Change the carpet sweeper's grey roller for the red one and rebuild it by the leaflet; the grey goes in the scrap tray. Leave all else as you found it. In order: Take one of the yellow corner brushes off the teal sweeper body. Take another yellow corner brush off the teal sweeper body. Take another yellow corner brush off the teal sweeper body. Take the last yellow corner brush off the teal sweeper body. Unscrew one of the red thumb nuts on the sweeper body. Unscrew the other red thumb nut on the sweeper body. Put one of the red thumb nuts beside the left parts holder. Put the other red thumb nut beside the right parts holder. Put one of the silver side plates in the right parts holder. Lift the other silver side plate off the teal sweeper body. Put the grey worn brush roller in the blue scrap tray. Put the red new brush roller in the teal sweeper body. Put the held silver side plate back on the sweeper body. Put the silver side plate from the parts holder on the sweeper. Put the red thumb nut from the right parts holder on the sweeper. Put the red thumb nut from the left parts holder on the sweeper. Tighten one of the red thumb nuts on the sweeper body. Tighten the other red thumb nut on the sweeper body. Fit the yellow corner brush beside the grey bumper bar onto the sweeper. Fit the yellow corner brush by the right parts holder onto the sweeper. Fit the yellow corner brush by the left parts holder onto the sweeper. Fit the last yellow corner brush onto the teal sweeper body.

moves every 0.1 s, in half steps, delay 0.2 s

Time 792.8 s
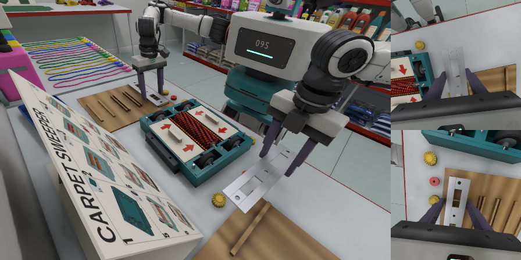C540 R460602426500600500429500430074e457533501 L557583323500600500565500424061e631524324

R500498500500500500460
R500500500500500500460
R500500500500500500460
R500500500500500500490
R500500500500500500490
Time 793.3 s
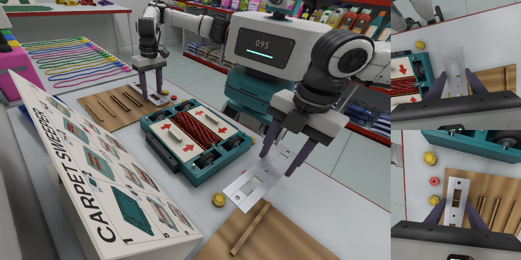C540 R460602426500600500429500430061e457533501 L557583323500600500565500424061e631524324

R500500500500500500490
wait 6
R500486500 L496500504
R500468500500496500500 L491500511
R499450499500472500500 L486498517
R501438499500444500500 L484498518
R511434492500434500500e500476489 L481500524
R523442483500432500500e498474477 L478500527
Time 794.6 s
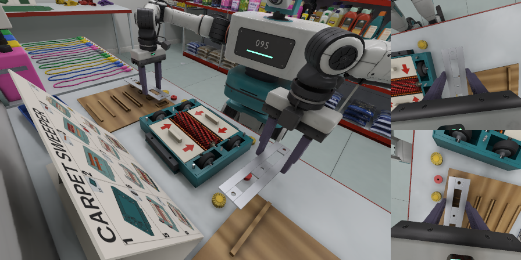C540 R460594425500600500440500420061e457532501 L554583326500600500565500424061e629524324

R536462474501432501500e494478465 L477498528
R547482465501432501500e492480455 L475498529
R554496458500432500500e494480450 L477500528
R554500458500434500500 L477500525
R556502460500434500500 L480500522
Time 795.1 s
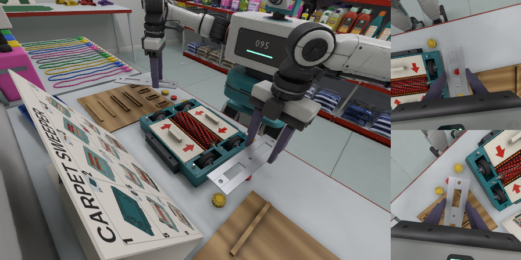C540 R469583419500600500501500400061e456526493 L548583333500600500565499424061e623522324

R556502460499434499500 L484500518
R550500463499440499500 L488500514
R542500468500448500500 L491498511
R524500482500470500500
hold
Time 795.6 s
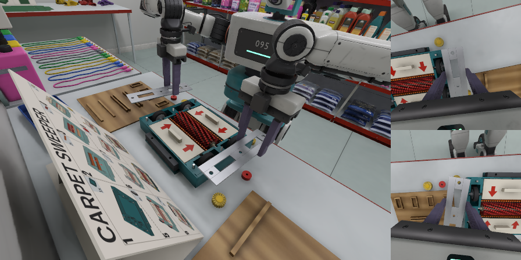C540 R484583408500600500558500419061e455523478 L544584338500600500565500424061e618522325

R500498500
hold
hold
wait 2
R512504486e503490483 L488504514
R523508472 L477508528
